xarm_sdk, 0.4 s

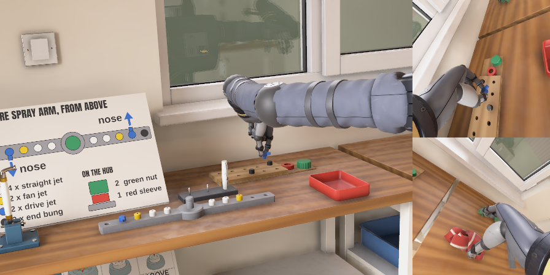R 559 -155 1052, 0 0 -100, 100 0 0, 96, tips 15 -12 123, 21 106 124, 4 106 125, -13 107 122, -28 104 102. L 711 349 874, 1 0 -100, -71 71 -1, 3, tips 15 -34 124, 16 -60 125, 7 -44 68, -10 -40 60, -21 -40 54. Base. Camera -806 761 1314, 96 -16 -24, -18 -98 -6
right.set_servo_cartesian([558.7, -155.0, 1051.7, -179.9, 0.0, 90.0])
right.set_gripper_position(850)
right.move_thumb(15.0, -12.0, 123.1)
right.move_index(21.1, 105.6, 124.2)
right.move_middle(4.0, 106.3, 125.3)
right.move_ring(-12.5, 106.7, 121.6)
right.move_little(-28.1, 104.4, 102.2)
left.set_servo_cartesian([710.9, 348.9, 873.8, -179.7, 0.4, -135.0])
left.set_gripper_position(25)
left.move_thumb(15.2, -34.2, 123.8)
left.move_index(15.6, -60.1, 125.0)
left.move_middle(6.5, -43.9, 68.3)
left.move_ring(-9.8, -40.2, 60.2)
left.move_little(-21.2, -39.7, 54.3)
base.move(0.0, 0.0, 0.0)

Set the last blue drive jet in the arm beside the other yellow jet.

right.set_servo_cartesian([558.6, -154.8, 1051.6, -179.9, 0.0, 90.0])
left.set_servo_cartesian([707.0, 351.5, 881.0, -179.8, 0.5, -118.7])
left.set_gripper_position(0)
left.move_thumb(16.1, -43.3, 121.3)
left.move_index(16.8, -51.1, 122.2)
left.move_middle(6.6, -44.0, 63.9)
left.move_ring(-9.8, -41.1, 57.2)
left.move_little(-21.4, -41.1, 51.2)
